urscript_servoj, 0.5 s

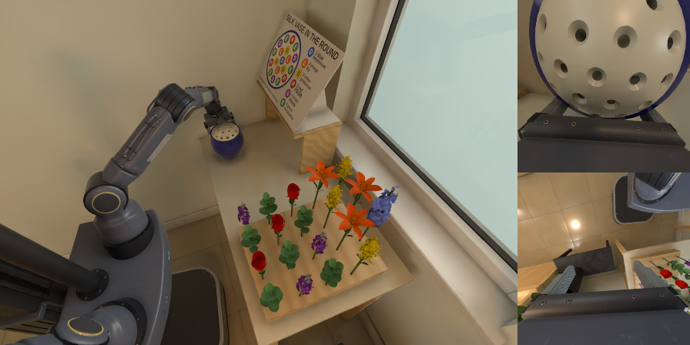R joints 34 -13 19 82 -15 104 -20, 282 -375 409, 0 0 -100, 0 100 0, 110. L joints 17 52 -61 71 44 52 23, 425 640 26, 12 13 -98, -98 -15 -14, 110. Torso joints 518. Base. Camera 458 -298 806, 8 63 -77, 98 -20 -6
servoj([0.6021, -0.2287, 0.3403, 1.4315, -0.2701, 1.8229, -0.3478]) # right
rq_move(0) # right
servoj([0.3044, 0.9155, -1.0679, 1.2420, 0.7730, 0.9040, 0.4083]) # left
rq_move(0) # left
set_torso([0.518])
set_base([0.000, 0.000, 0.0000])

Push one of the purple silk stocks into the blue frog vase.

servoj([0.3008, 0.8808, -1.0893, 1.2040, 0.7391, 0.9749, 0.4290]) # left
set_base([0.000, 0.000, -0.0006])
